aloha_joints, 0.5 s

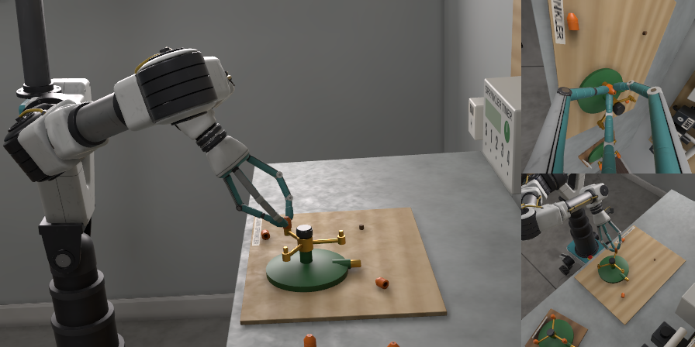R joints 123 39 -110 135 -110 86 -57, 469 -137 92, 57 -16 -81, 71 -40 58, 10, tips 0 -5 197, 14 9 198, -9 8 199. Torso joints 304. Base. Camera 451 -1544 718, -1 94 -35, 100 -2 -8
[2.142, 0.685, -1.924, 2.362, -1.922, 1.502, -0.998, 0.05, 0.000, -0.005, 0.197, 0.014, 0.009, 0.198, -0.009, 0.008, 0.199, 0.304, 0.000, 0.000, 0.000]

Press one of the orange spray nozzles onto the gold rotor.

[2.151, 0.693, -1.916, 2.357, -1.898, 1.503, -1.017, 0.07, 0.000, -0.006, 0.197, 0.016, 0.010, 0.199, -0.009, 0.008, 0.199, 0.304, 0.000, 0.000, 0.000]
